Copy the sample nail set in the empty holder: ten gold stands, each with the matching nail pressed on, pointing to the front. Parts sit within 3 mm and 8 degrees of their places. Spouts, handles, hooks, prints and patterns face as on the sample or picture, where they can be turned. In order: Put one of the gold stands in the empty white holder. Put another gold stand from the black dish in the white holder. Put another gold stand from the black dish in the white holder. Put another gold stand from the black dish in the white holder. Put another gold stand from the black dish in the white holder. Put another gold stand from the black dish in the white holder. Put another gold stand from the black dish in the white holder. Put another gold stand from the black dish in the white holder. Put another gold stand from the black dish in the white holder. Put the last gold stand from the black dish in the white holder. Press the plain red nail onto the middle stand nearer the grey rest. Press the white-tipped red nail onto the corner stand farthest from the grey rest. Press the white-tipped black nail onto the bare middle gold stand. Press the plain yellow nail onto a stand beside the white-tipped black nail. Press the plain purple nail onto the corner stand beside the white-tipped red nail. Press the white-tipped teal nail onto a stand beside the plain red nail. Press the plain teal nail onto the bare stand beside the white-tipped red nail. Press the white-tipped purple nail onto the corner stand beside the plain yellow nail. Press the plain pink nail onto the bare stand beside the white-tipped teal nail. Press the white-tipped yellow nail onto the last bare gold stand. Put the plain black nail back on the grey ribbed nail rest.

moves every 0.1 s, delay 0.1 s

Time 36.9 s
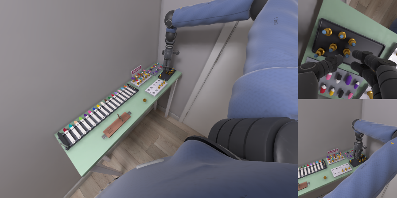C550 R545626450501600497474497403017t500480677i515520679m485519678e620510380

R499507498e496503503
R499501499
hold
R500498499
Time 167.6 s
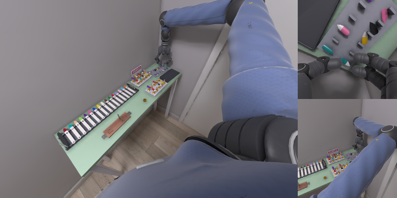C550 R541629478501600503404500529020t500478658i515521660m485521660e603515389

R504509511501505500500
R501505503501503500500
hold
hold
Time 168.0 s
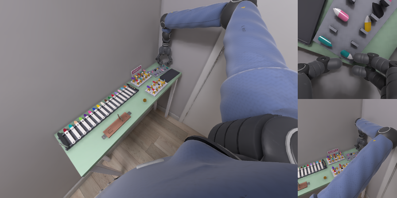C550 R542632482501600503406500534020t500478658i515521660m485521660e601518390

hold
R500501498
R500505498500499500500
R500507498
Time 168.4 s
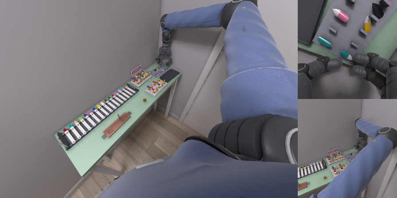C550 R542633482501600503406500533020t500478658i515521660m485521660e601519390

R500506499
hold
R499499498
hold
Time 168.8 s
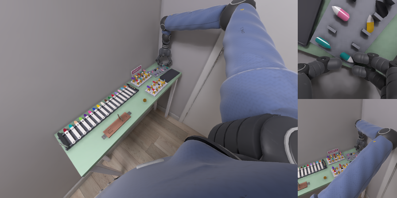C550 R542635482501600504406500533020t500478658i515521660m485521660e601520391

hold
R499499499500496500500t500505500i500496500m500496500
R498499499500491499500t500506500m500495500
R498498499500489499500i500495500m500495500
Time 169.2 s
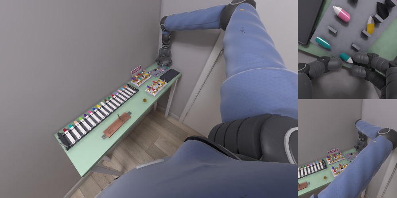C550 R542635482501600503404500527014t500481658i515518660m485518660e601519391

R498497499501490500500t500503500i500495500m500495500
R499497499501491500500t500503500i500495500m500495500
R500497499500491500500i500495500m500495500e495498501
R499497499501490498500t500503500i500495500m500495500
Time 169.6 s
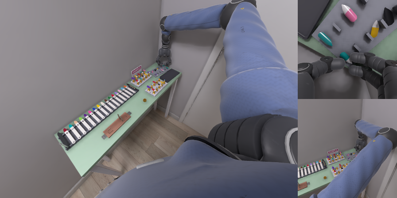C550 R542635482501600504401500512005t500485659i515513660m485512660e600518391

R498497498503488495500t500504500i500495500m500495500
R497498497504487494500t500504500i500495500m500495500
R498498498504489494500t500504500i500499500m500497500
R498497498505493493500t500500499m500500499
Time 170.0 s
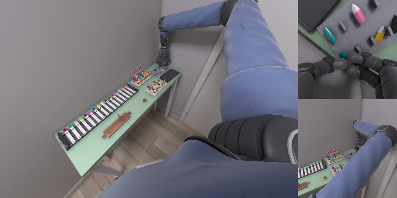C550 R541634482508599511401509493000t500489659i515509660m485507660e599515391

R499497497506497492500
R499497497507500492500t500501499i500498500m500499500
R499497497507500492500
R499496498505500494500m500498500
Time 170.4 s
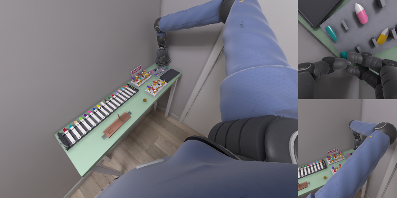C550 R541633482518596519402519493000t500488659i515509660m485507660e596512391

R500496498503500496500
R500497498
R500497498501500499500
hold
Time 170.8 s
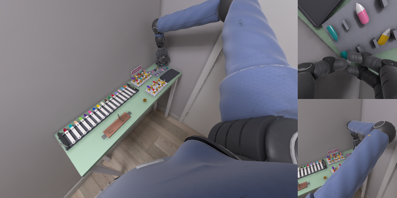C550 R541632482521595522403523494000t500488659i515509661m485506660e595511391

hold
R498493495500494500500t500502499i500498499
R497489490499487501500e513493494
R497488482498478502500e528499490
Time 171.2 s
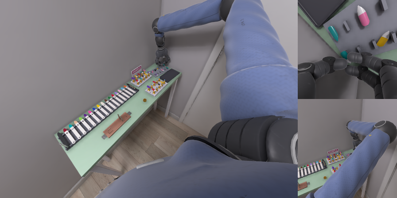C550 R540630479518596524405522480000t500489659i515509661m485506660e598509389

R496490476497470502500e539508488
R496493474497467502500e539510487
R494494474497467502500e537515488
R493495474496468501500t500503498i500497498m500499499e532515489
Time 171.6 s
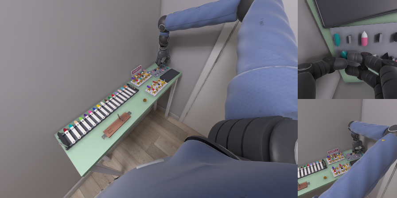C550 R538627469505597525422519441000t500489659i515509661m485506660e615512383

R494495475496468501500e524507490
R494495474496467501500e519502490
R494495474496467500500m500499500e514500492
R494495474496467499500e510499494
